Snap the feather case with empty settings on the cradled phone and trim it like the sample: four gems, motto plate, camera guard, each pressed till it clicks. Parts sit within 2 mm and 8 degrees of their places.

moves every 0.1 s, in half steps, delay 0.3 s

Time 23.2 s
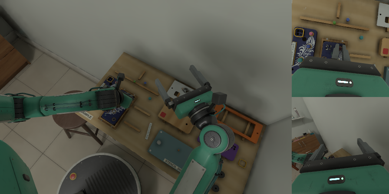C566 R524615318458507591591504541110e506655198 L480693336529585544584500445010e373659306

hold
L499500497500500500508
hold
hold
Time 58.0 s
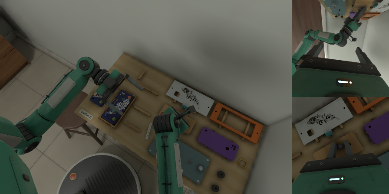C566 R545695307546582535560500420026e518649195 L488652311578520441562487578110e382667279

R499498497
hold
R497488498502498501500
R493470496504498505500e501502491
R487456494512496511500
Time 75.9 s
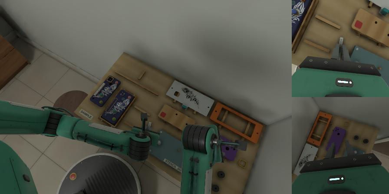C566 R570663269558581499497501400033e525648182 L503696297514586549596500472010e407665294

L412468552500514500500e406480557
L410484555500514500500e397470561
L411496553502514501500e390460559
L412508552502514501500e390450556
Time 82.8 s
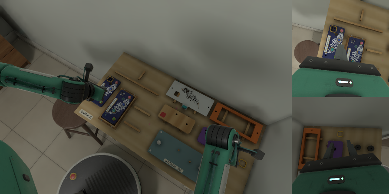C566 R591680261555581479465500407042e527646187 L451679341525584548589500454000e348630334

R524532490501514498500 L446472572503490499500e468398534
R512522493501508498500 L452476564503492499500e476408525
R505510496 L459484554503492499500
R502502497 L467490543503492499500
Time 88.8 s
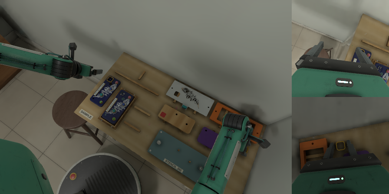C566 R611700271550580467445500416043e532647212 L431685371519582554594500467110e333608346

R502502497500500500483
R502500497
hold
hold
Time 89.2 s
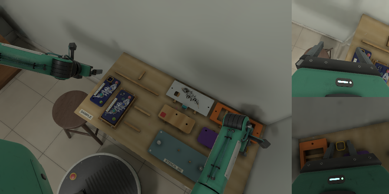C566 R611700271550580467445500416042e532647212 L431685371519582554594500467110e333608346

hold
R498496496
R490478501500496500500
R478454507500490500500
R452440518500482500500
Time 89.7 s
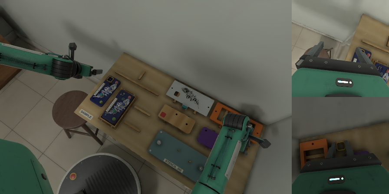C566 R612700271550580467445500417029e532647212 L431685371519582554594500467110e333608346

R428442529500474500500
R411450539500470500500
R403458543500468500500
R399466546500466500500
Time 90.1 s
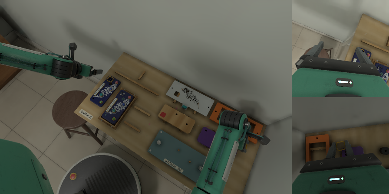C566 R603689275554580474456500410029e531652207 L431685371519582554594500467110e333608346

R398472547500466500500
R397480546500468500500
R397482546502468501500
R397486546499468502500
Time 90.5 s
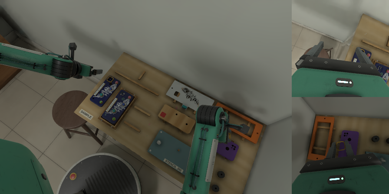C566 R585682284559580486476500403029e528656204 L431685371519582554594500467110e333608346

R398486547499468502500
R397490546500468500500e470514516
R394494547502466501500e467514516
R397496546502466501500e471510519
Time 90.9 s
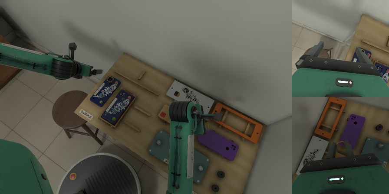C566 R560679296560580502503500400029e521660206 L431685371519582554594500467110e333608346

R395496548500466500500e471506522
R395500545500468500500
R394502547500466500500
R397506546500468500500
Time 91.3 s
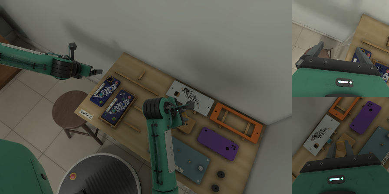C566 R540678305558580515525500403029e516662208 L431685371519582554594500467110e333608346

R394508547502466501500
R394510547502466501500
R395512545500466500500
R394516547500466500500e460502531
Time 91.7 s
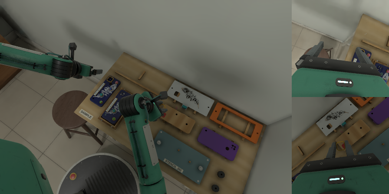C566 R518679316553580528548500412029e510663214 L431685371519582554594500467110e333608346

R395520545500466500500e463498530
R402524542502468501500e487482534
R408524540502470501500e506468538
R426526532502474501500e515464539
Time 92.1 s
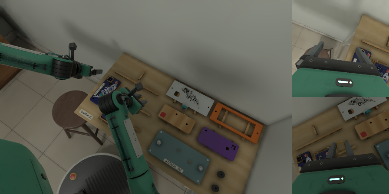C566 R495683326544580541568500427029e503663220 L431685371519582554594500467110e333608346

R440524525500480500500e519462537
R458518515499486502500e514468529
R472512510499490502500e508478520
R488506504
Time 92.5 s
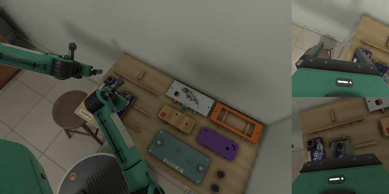C566 R477688335535579549581500442029e502658227 L431685371519582554594500467110e333608346

R496500499502498501500
hold
hold
hold
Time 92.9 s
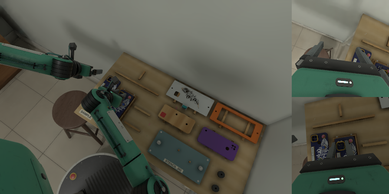C566 R472691337531580551585500447029e504654231 L431685371519582554594500467110e333608346

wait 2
R503502502e501490510
R506506509500502500500e504484515
R507508512e503482517
R506508509e502484516
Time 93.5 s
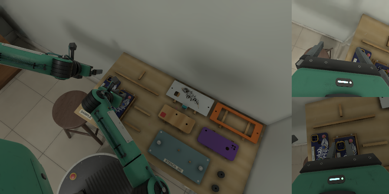C566 R472691337531580551585501447029e505654231 L431685371519582554594500467110e333608346

R502508504e499492509
R500508500e497498505
R498508499
R501506498
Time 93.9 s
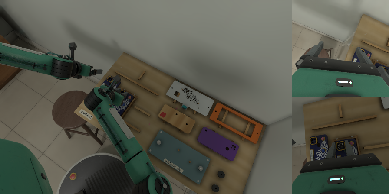C566 R473694340532580551584501446029e506650234 L431685371519582554594500467110e333608346

hold
hold
R499500497500500500510
R499500497500500500508
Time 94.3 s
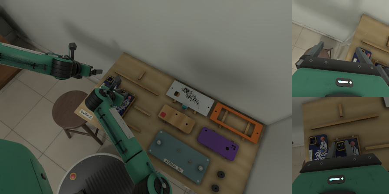C566 R473695340532580551584501446029e506651234 L431685371519582554594500467110e333608346

hold
R499492497498500499500
R501486498
R500486500
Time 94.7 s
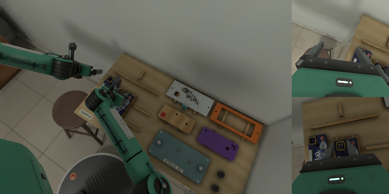C566 R473695340532580551584501446039e506651234 L431685371519582554594500467110e333608346

R501490498
R499492497
hold
hold
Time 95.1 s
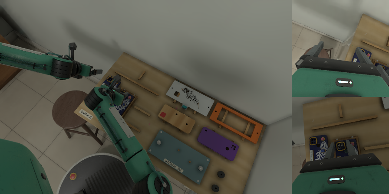C566 R473693340532580550584500447037e506650234 L431685371519582554594500467110e333608346

hold
R499498497501500498484
hold
hold
hold
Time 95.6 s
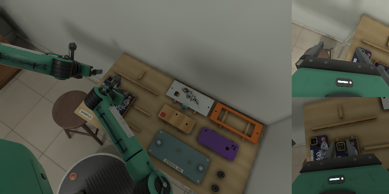C566 R473693340532580550584500446036e506650234 L431685371519582554594500467110e333608346

R498502499
R498508499e500492507
R501514498e502492508
R503516499
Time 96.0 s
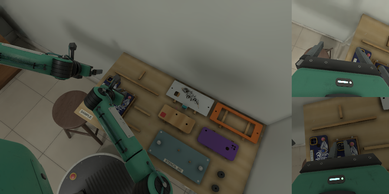C566 R473693340533580551584500446021e506650234 L431685371519582554594500467110e333608346

R504526501
R506534502e498496506
R506538502e500494507
hold
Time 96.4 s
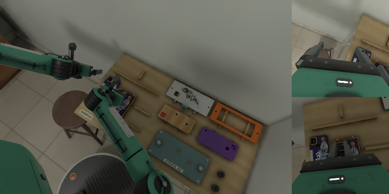C566 R473694341533579551585500447021e506649235 L431685371519582554594500467110e333608346

hold
hold
hold
R506518502
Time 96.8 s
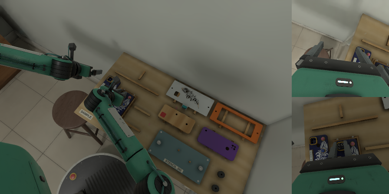C566 R473694341533579552585500447021e507647236 L431685371519582554594500467110e334608346

R504500501
R503480499
R501462496
R498466492
hold
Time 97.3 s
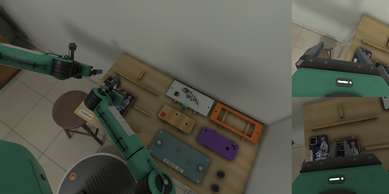C566 R473693341533580551584499447021e508646237 L431686372519582554594500467110e333608346

hold
hold
R500478493500500500540
R501456484500500500540
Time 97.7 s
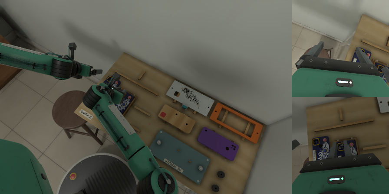C566 R473689340533580551584500446021e509645237 L431685371519582554594500467110e333608346

R508448460500500500540
R515452435500502500540
R518460423500502500540
R516466426
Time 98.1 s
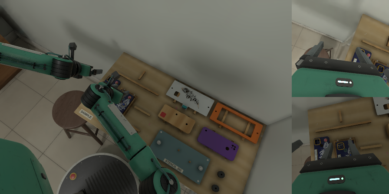C566 R474682337532580551585500447069e513644236 L431685371519582554594500467110e333608346

R514472437
R510478449 L498498499
R507484464
R505488475
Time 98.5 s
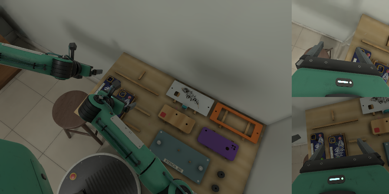C566 R477675323533580551584500446109e520644229 L431685371519582554594500467110e333608346

R503494485
hold
hold
hold
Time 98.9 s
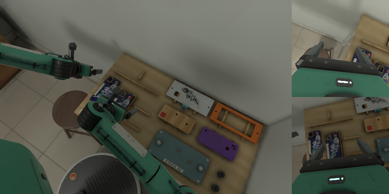C566 R479672316533580550584500446109e525644224 L431685371519582554594500467110e333608346

hold
hold
hold
hold
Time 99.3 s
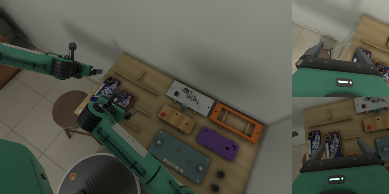C566 R479672316533580550584499446109e525644224 L431685371519582554594500467110e333608346

hold
hold
hold
hold
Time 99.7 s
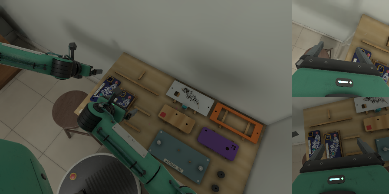C566 R479672316533580550584499446109e525644224 L431685371519582554594500467110e333608346

done
